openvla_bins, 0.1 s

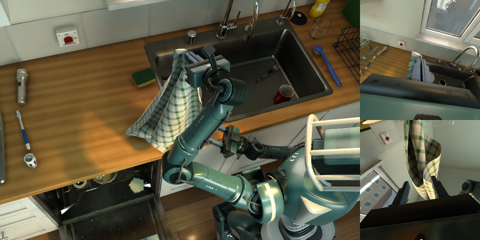R 111 45 1345, -88 -38 -27, -21 84 -49, 55. L 28 -178 986, -46 -53 71, 89 -32 33, 2. Camera 2241, 9 -48 -87

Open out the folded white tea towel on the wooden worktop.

128 128 128 128 128 128 127 128 128 128 128 128 128 0
